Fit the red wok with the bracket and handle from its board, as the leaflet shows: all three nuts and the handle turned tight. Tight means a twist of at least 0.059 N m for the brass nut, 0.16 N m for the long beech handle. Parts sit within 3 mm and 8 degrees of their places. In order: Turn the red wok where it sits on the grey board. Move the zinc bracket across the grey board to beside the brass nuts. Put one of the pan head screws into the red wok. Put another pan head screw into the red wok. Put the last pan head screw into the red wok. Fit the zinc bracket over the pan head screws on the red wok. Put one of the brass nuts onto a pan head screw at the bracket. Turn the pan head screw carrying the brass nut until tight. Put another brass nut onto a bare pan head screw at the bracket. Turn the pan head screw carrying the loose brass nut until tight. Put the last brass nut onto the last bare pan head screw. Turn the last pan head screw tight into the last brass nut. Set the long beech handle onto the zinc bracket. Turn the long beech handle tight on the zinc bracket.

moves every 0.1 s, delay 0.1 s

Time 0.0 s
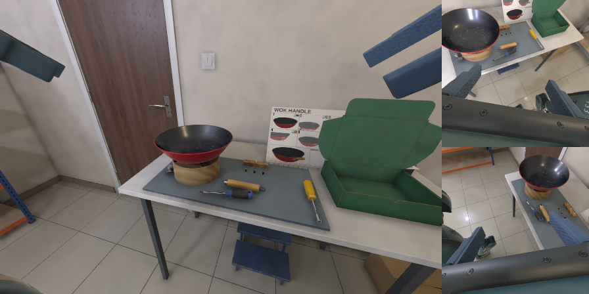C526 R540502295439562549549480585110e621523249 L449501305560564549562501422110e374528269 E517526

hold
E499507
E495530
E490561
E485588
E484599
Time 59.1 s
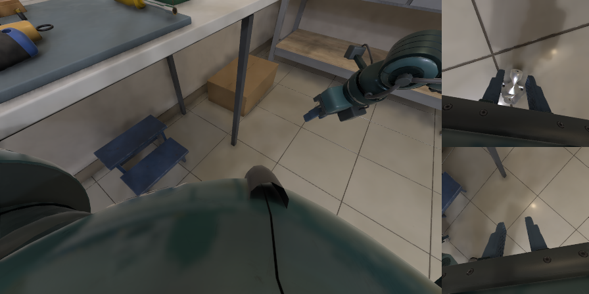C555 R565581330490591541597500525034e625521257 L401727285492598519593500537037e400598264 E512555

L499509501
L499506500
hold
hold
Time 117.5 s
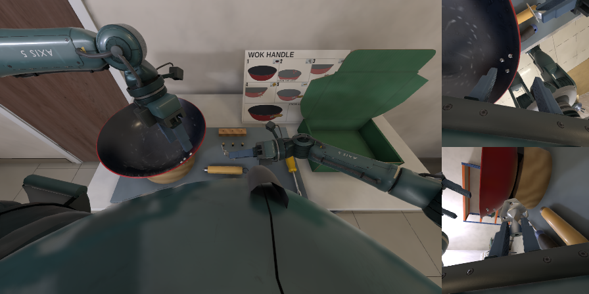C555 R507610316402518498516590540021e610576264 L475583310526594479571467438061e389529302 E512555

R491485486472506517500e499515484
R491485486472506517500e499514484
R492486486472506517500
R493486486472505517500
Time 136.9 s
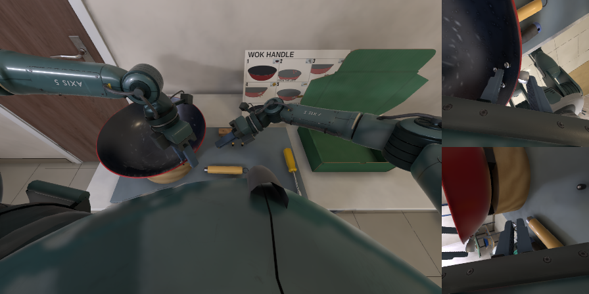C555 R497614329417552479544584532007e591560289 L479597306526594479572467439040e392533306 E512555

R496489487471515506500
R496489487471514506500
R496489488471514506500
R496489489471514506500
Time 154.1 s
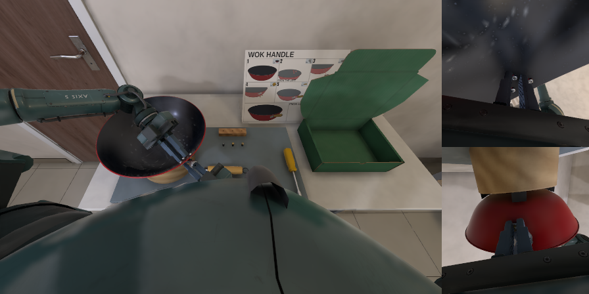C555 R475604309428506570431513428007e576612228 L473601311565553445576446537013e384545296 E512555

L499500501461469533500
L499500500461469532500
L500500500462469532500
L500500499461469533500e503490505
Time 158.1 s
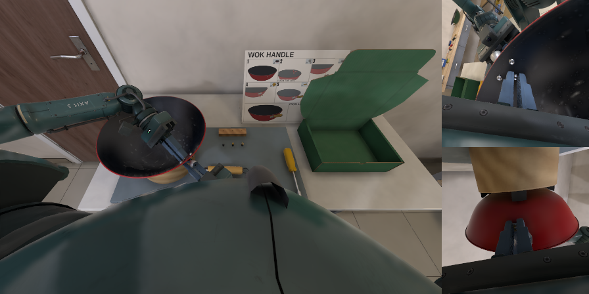C555 R475604309428505570431513429007e576612228 L473601311565553445439579504007e383555292 E512555

L501499500500500499500
hold
hold
L501499500499500500510
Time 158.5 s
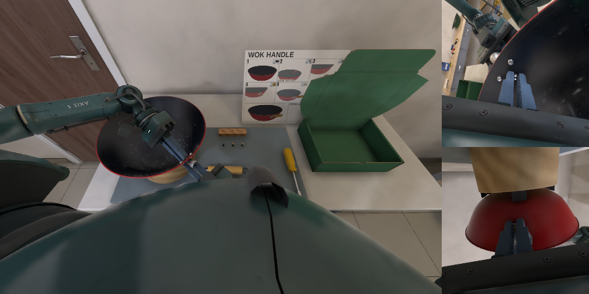C555 R475604309429505570431513429007e576612228 L473601311565553446440580506007e383555292 E512555

L501499499499500500506
L500500500
hold
L500500500491493507500
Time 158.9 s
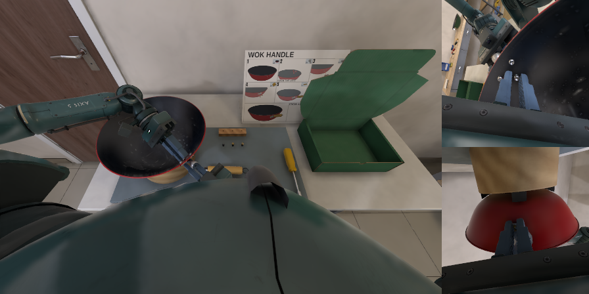C555 R475604309429506570431513428007e576612228 L473601311565553445440580506013e383555292 E512555

L500500500476481520500e500493503
L500500500465472529500
L500500500461469532500
L500500500461469533500
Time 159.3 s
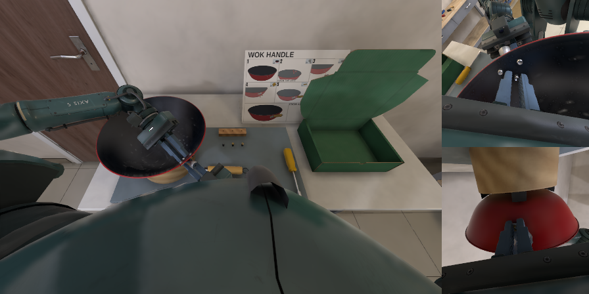C555 R475605309428506570431513428007e576612228 L473601311565553445424552460013e383553293 E512555

L500500500460468534500
L500500500461468533500
L499500500462469532500
L499500500461469532500e500491503
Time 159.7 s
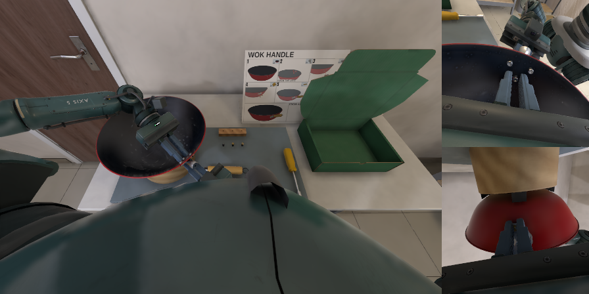C555 R475605309428506570431513428007e576612228 L473601311565553445447480418013e384551294 E512555

L500500500461469533500
L500500500460469533500
L500500500461469533500
L500500500461468533500
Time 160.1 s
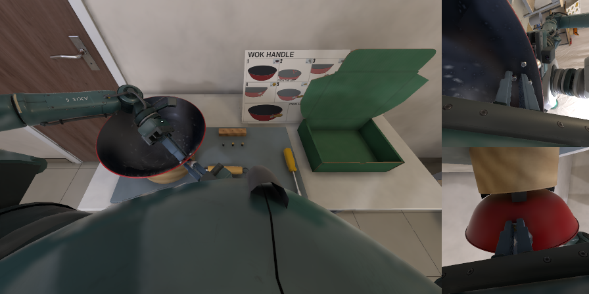C555 R475604309428506570431513428007e576612228 L473601311565552445508423437013e384548295 E512555

L500500500461469533500
L500500500461469533500
L500500500461469533500
L500500499462469532500
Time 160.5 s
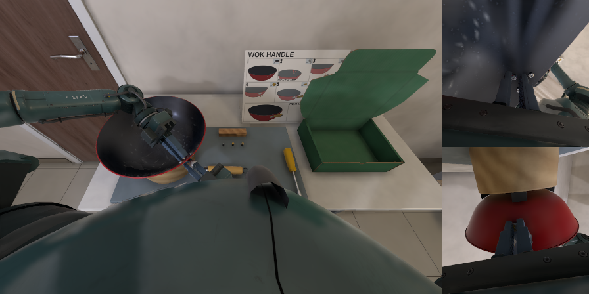C555 R475604309428506570431513428007e576612228 L473601311565553445564423502013e384546296 E512555

L500500500461468533500e501491503
L499500500461469533500
L499500501461469533500
L500501500461469533500
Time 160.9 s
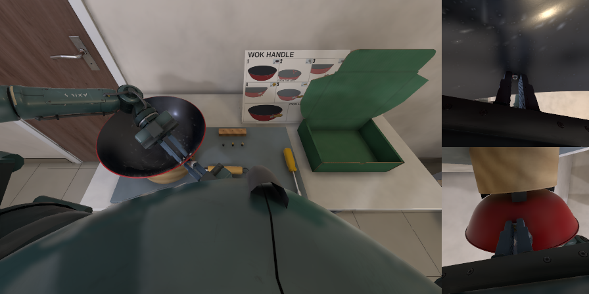C555 R475604309428506570431513428007e576612228 L473601311565553445572479566013e384543297 E512555

L500500500461469533500
L500500500462469532500
L500500500462469532500e503489505
L500500500460468533500
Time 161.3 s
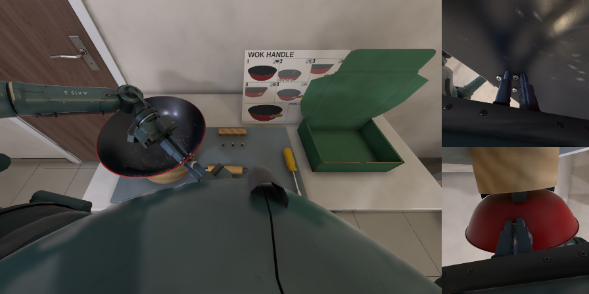C555 R475604309428506570431513428007e576612228 L473601311565553446527550582013e385541298 E512555

L500500500461469533500
L500500500470476526487
L500500500485488513500
hold
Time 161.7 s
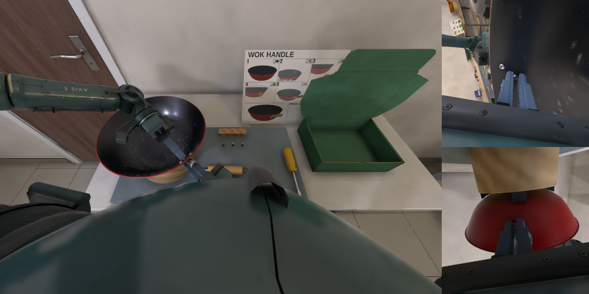C555 R475604309428506570431513428007e576612228 L473601311565553445472583548008e387536300 E512555

hold
L500500499509507492500
L500500499524520479500
L500499500534529471500
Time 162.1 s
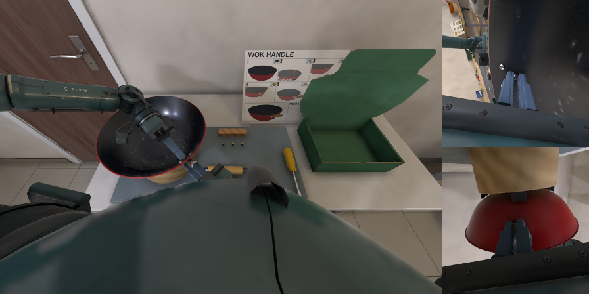C555 R475604308428505570431513428007e576612228 L473601311565553446482580557007e386537300 E512555

L500499500538531468500
L500500500539531467500
L500500499538531467500
L501500500539532467500e499506498
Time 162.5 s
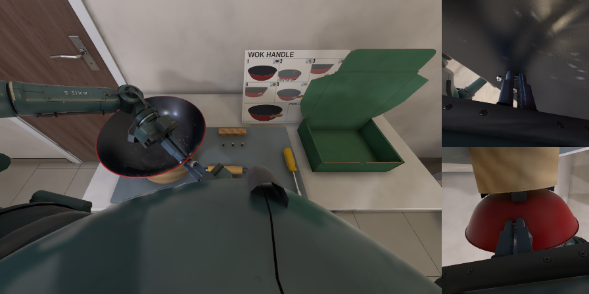C555 R475604309428506570431513428007e577612228 L473601311565553445544532584007e385541298 E512555

L501499500539531467500
L501499500539531467500
L500500500538531467500
L500499500538532466500
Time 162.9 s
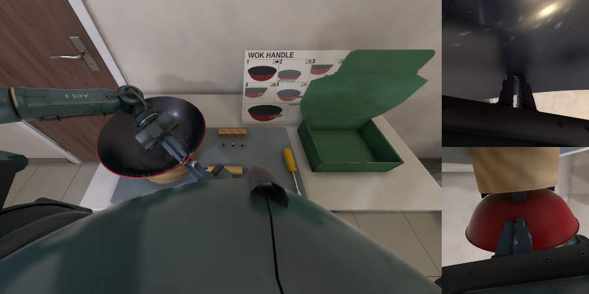C555 R475605309429505570431513429007e576612228 L473602311565553445576460551007e384544297 E512555

L501499500539531466500e499504498
L501499500539531467500
L501499500539532466500
L501499500539531466500
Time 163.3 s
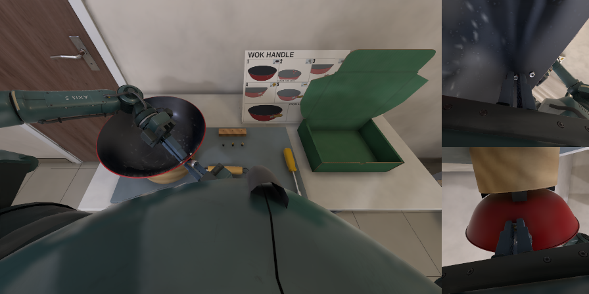C555 R475604309429505570431513429007e576612228 L473602311564554445552417480007e384546296 E512555

L501499500538531466500
L501499500539531467500
L501499500539531467500
L501499500538531467500e500503499
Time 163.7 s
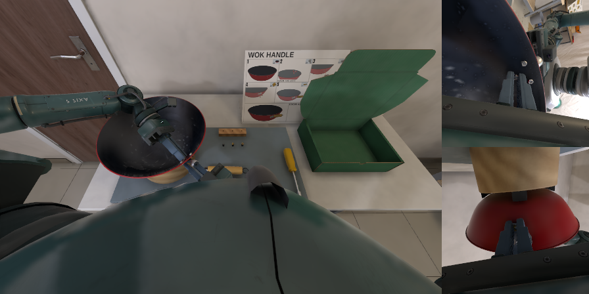C555 R475604309429505570431513429007e576612228 L473602311565554446490436424007e384549295 E512555

L501499499538532466500
L501499499539532467500
L501499499539532467500
L501499500538531467500
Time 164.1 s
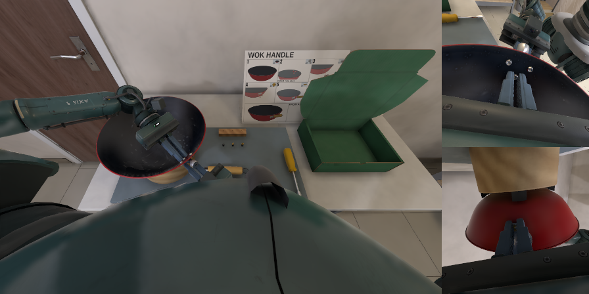C555 R475604309429505570431513429007e576612228 L473602311565554446435502424007e383551294 E512555

L501499500538531466500
L501499500538531467500e500504499
L501499499539532467500
L501499499531525474500
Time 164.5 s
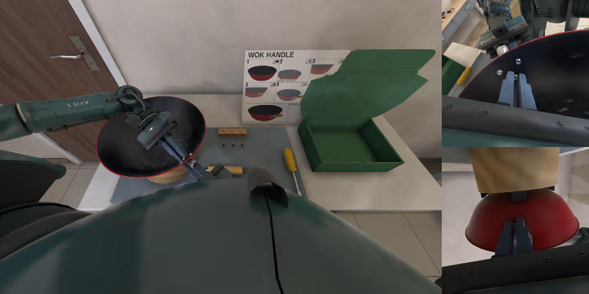C555 R475604309429505570431513429007e576612228 L473601311565553446428566479007e383554293 E512555

L501499499515512486500
hold
hold
hold
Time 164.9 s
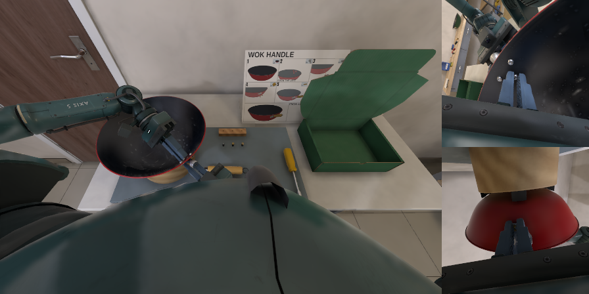C555 R475604308428505570431513429007e576612228 L473601311565553446440580506007e383555292 E512555

hold
L501499500499500500510
L501499500499500500506
hold
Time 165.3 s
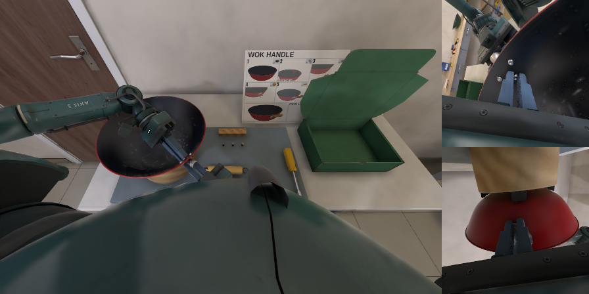C555 R475604309429505570431513429007e576612228 L473601311565553445440580506012e383555292 E512555

L500500500500500500500
L500500500491493507500
L500500499476481520500
L500500499465472529500
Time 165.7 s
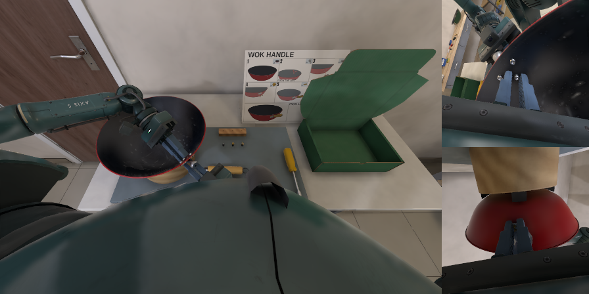C555 R475604309428506570431513428007e576612228 L473601311565553445434575493013e383555293 E512555

L500500500462469532500e500492503
L500500500461469533500
L500500500460469533500
L500501500460468533500
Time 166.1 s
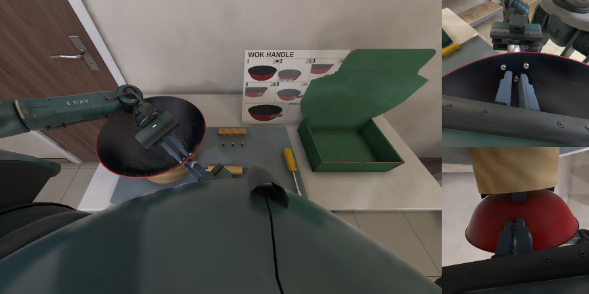C555 R475604309428506570431513428007e576612228 L473601311565553445428517432013e383552294 E512555

L500501501461469533500
L500500500461469533500
L500500500461469533500
L499500500461469533500e500490503
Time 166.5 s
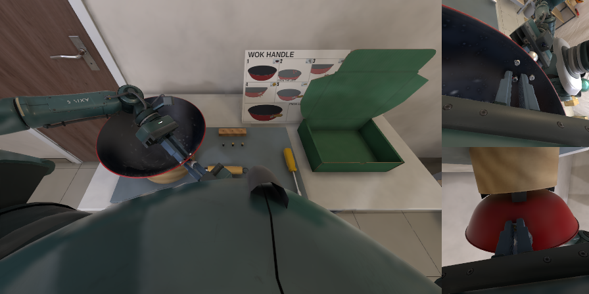C555 R475604309428506570431513428007e576612228 L473601311565553445475447419013e384550295 E512555

L499500500461468533500
L500500500461468533500
L500500500461469533500
L500500500461469533500
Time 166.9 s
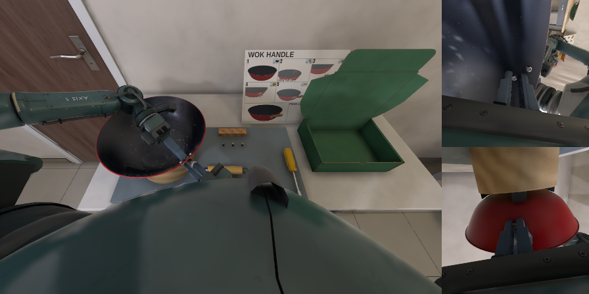C555 R475604309428506570431513428007e576612229 L473601311565552445540415466013e384547296 E512555

L500500500461469533500
L500500499461469533500
L500500500461469533500
L500500500462469532500e502490504
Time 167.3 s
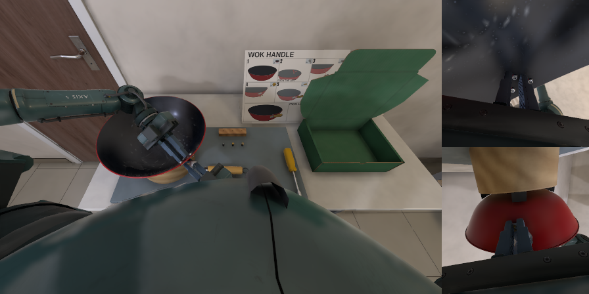C555 R475604309428506570431513428007e576612228 L473601311565553445575446538013e384545297 E512555

L500500500461469533500
L500500500461469533500
L500501500461469533500
L500500500462469533500
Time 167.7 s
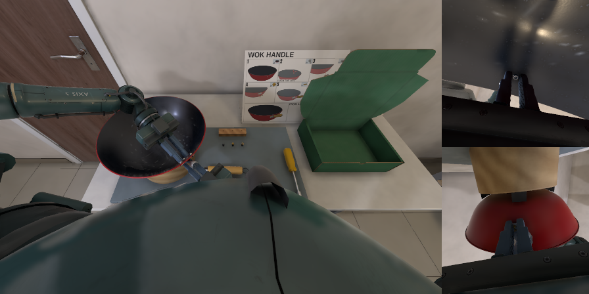C555 R475605309428506570431513428007e576612228 L473601311565553445555518582013e385542298 E512555

L499500500462469532500
L499500500461469533500
L500500500461469533500
L500500501470475526487
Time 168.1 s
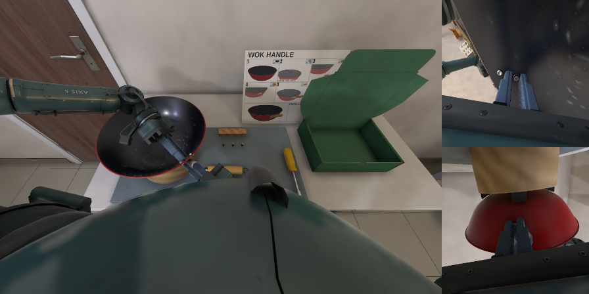C555 R475605309428506570431513428007e576612228 L473601311565553445494575566013e386539299 E512555

L500500500486488512500
hold
L500499499499500500500
L500499500508507493500
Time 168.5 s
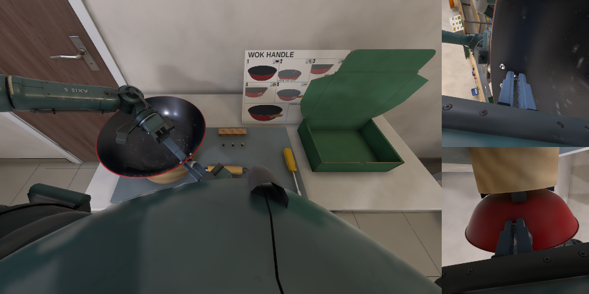C555 R475604309428506570431513428007e576612228 L473601311565553446471584547007e386537300 E512555

L500500500524520480500
L500500500535529470500e498505498
L500500500538531467500
L501499500538531467500
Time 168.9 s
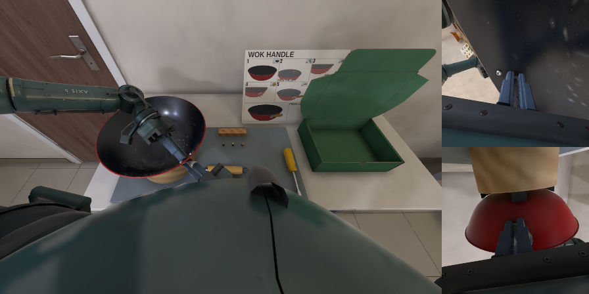C555 R475604309428506570431513428007e577611228 L473601311565553445514563577007e386538299 E512555

L501499499539531467500
L500499499539531467500
L500500500538531467500
L501500500538531467500
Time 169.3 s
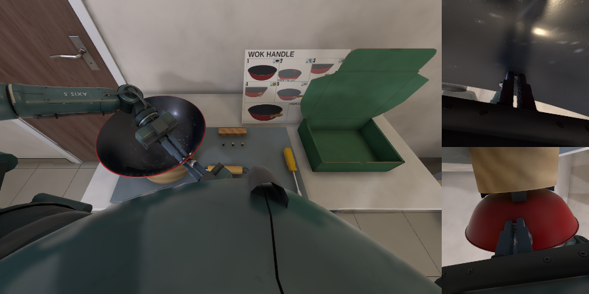C555 R475604309428505570431513428007e577612229 L473601311565553446567495574007e385542298 E512555

L501499500538531467500e499504498
L501499500539531467500
L501500500539531467500
L501500500538531467500
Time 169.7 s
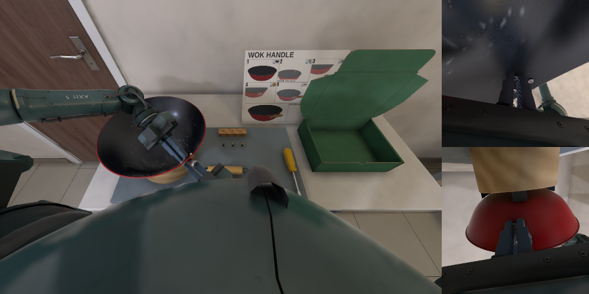C555 R475604309429505570431513429007e576612228 L473602311565553445571431517007e384545297 E512555

L501499500539531466500
L501499500539531466500
L501499500539531466500e499503498
L501499500539531467500
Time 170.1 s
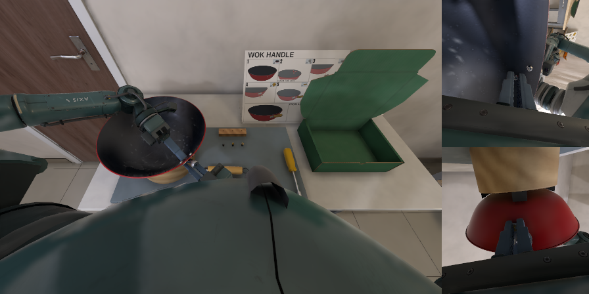C555 R475604309429505570431513429007e576612228 L473602311565553445523418447007e384548295 E512555

L501499500539531467500
L501499500538531467500
L501499500538531467500
L501499500539532466500
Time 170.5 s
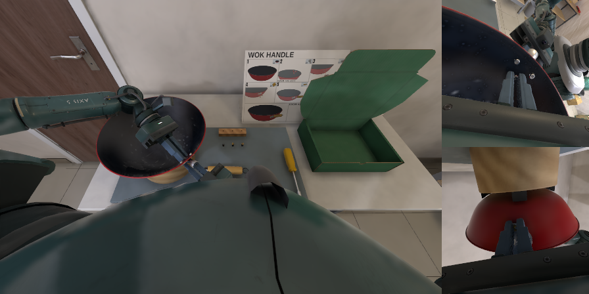C555 R475604309429505570431513429007e576612228 L473602311565553445459464416007e384550294 E512555

L501499499539532466500
L501499499538531467500e500503499
L501499499539531467500
L501499500539532467500
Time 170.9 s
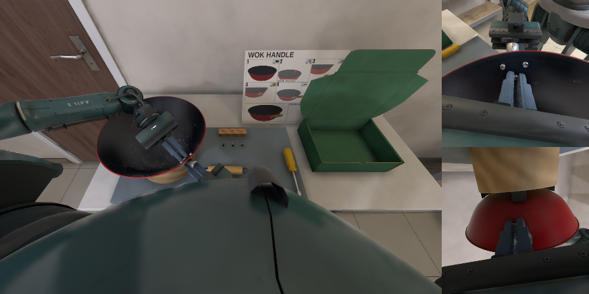C555 R475604309429505570431513429007e576612228 L473602311565553445424537447007e384553293 E512555

L501499500539532467500
L501499500530525473500
L501499500515512486500
hold
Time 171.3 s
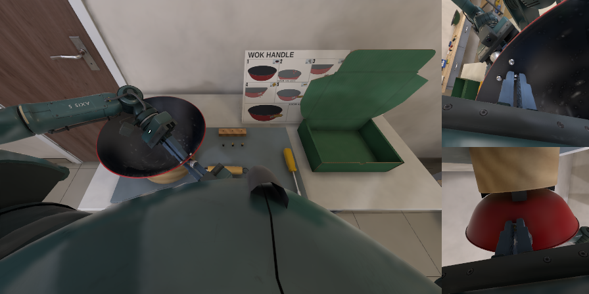C555 R475604309429505570431513429007e576612228 L473602311565553445439579504007e384555293 E512555

hold
hold
hold
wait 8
L500500500
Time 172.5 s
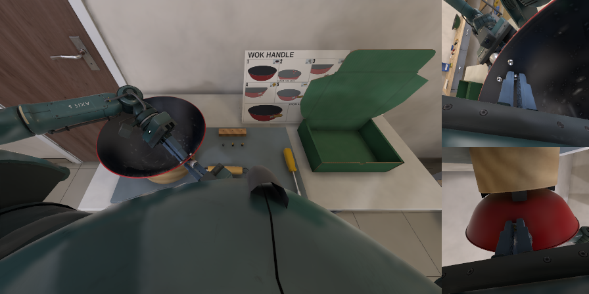C555 R475604309429505570431513429007e576612228 L473602311565553445440580507007e384556292 E512555

hold
hold
R499501500
hold
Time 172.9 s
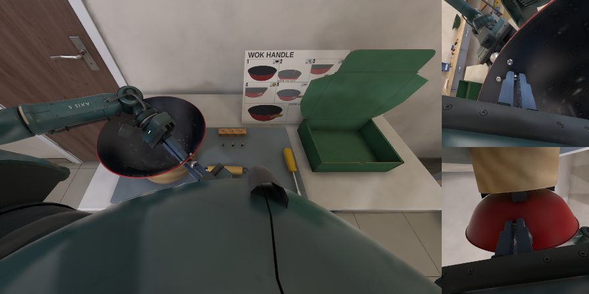C555 R475605309429505570431513429007e576612228 L473602311565553445440580506007e384556292 E512555

L501499500
hold
hold
hold
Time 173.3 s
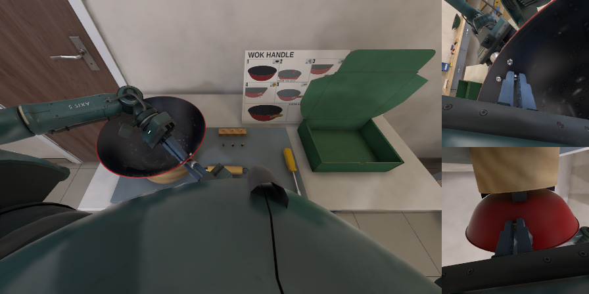C555 R475605309429505570431513429007e576612228 L473602311565553445440580506007e384556292 E512555

R499502501
L500500500
hold
R499501500
hold
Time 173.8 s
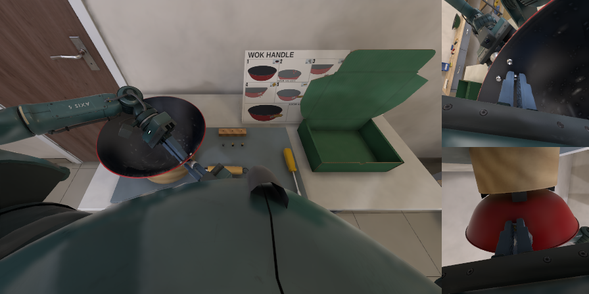C555 R475605309428505570431513428007e576612228 L473602311565553445440580506007e383556292 E512555

hold
hold
R499502501
hold
hold
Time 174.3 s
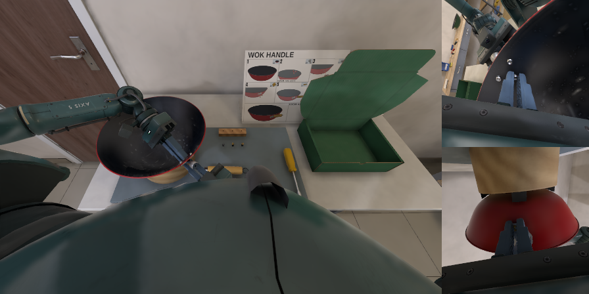C555 R475605309428505570431513428007e576612228 L473602311565553445440580506007e383556292 E512555

hold
hold
hold
L500500500
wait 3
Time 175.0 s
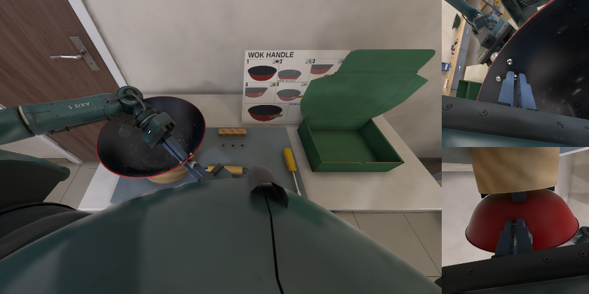C555 R475605309428505570431513429007e576612228 L473602311565553445440580506007e383556292 E512555

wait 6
L500500500500500500510
L500500500500500500506
L500500500
hold
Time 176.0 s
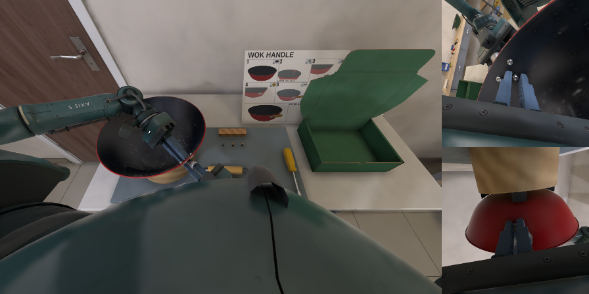C555 R475605309428505570431513428007e576612228 L473602311565553445440580506013e383556292 E512555

L500500500491493507500
L500500501475481520500
L500500501465472529500e500493503
R499501501 L500500500462469532500
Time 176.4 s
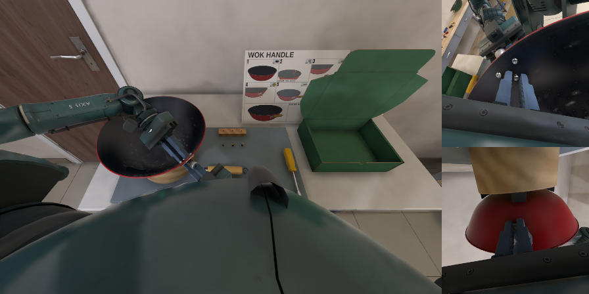C555 R475605309428505570431513428007e576612228 L473602311565553445428565477013e384555293 E512555

L499500500461469533500
L499500500461469533500
L500500500461469533500
L500500500461469532500e500492503
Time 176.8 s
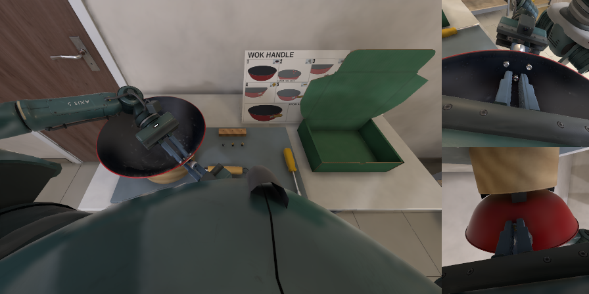C555 R475605309428505570431513428007e576612228 L473602311565553445436498423013e383553294 E512555

L500501501461469532500
L499500501461469533500
L499500500461469533500
L499500500461469533500
